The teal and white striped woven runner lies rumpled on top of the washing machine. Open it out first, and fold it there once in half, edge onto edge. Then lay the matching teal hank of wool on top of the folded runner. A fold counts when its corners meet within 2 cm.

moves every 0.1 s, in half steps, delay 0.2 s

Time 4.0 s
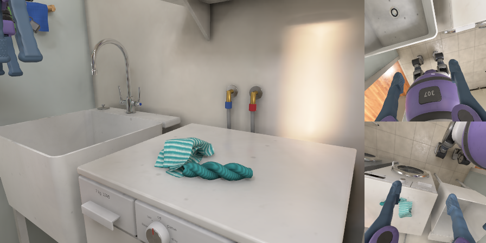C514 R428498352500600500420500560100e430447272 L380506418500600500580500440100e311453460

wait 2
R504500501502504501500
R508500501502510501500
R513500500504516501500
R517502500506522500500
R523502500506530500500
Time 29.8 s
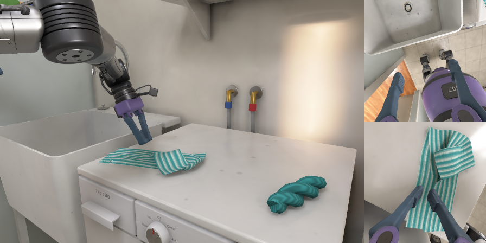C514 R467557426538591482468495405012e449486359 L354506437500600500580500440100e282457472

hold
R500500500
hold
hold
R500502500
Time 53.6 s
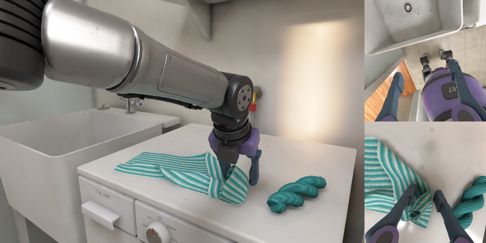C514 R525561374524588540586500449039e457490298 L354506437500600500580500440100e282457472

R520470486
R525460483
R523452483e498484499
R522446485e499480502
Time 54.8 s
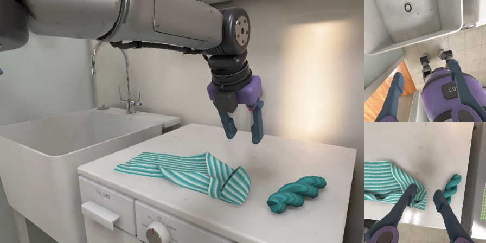C514 R524537374530589535576500435039e455483294 L354506437500600500580500440100e282457472

R448502528499538502500
R449504529499538504500
R450506527499538504500
R453510526499538502500e507484534
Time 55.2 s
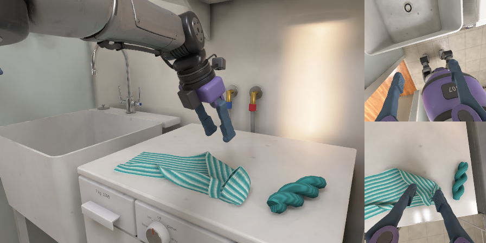C514 R513538380538589524554500416039e455482295 L354506437500600500580500440100e282457472

R456514522500536500500
R458516521500534500500
R467516516499530502500
R482508508502518501500
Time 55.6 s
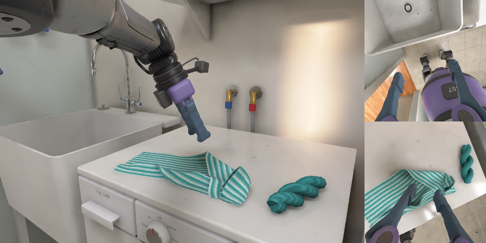C514 R504539385542590514531500405039e457479302 L354506437500600500580500440100e282457472

hold
hold
hold
R482510515497514501472
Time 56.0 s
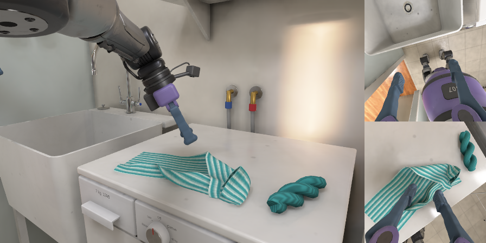C514 R498542388544590507514500401039e458479306 L354506437500600500580500440100e282457472

R462520529497528503500
R454524534497534501500
R452522532497536501500
R453522530497536501500e498494565
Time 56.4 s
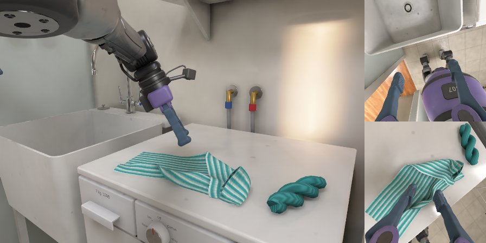C514 R494544391543590501504499400036e458479312 L354506437500600500580500440100e282457472

R452522532497536501500
R454522533497536501500
R455524531497534503500
R464528523499526502500
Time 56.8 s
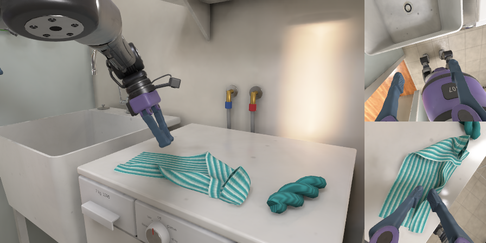C514 R485548397542590489479498402011e458478327 L354506437500600500580500440100e282457472

R474532518500518500500
R488538510499510502500
R497540503
R501538498
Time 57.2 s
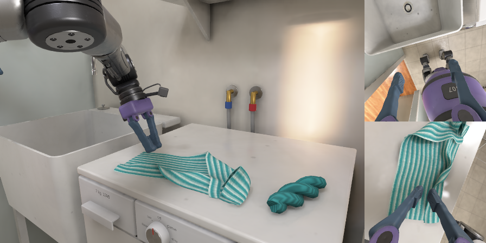C514 R475555403537590478456496410011e456481339 L354506437500600500580500440100e282457472

R500534500
R500520500
R500506500
hold
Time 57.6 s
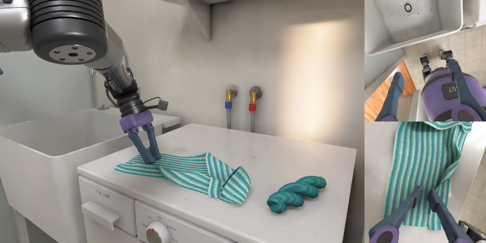C514 R475563404536591477455495411011e456485341 L354506437500600500580500440100e282457472

hold
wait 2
R490500480500500500540
R481500459500500500540
R479502457500500500540e508492467
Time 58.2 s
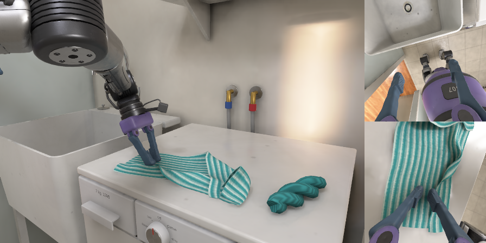C514 R475564404536591478455496411011e456486341 L354506437500600500580500440100e282457472

R483504464500500500540e505492474
R491506478500500500540
R496508488497500501537
R498506495
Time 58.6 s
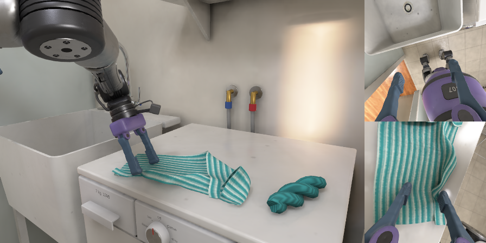C514 R470564396536591478455497411063e458484334 L354506437500600500580500440100e282457472

R497502501
R486502514
R473502527
R469504533
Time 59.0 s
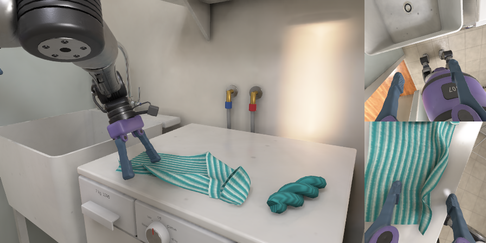C514 R470564394536591478455496411100e458484332 L354506437500600500580500440100e282457472

R468504535
R468502535
R471502532
R482504521
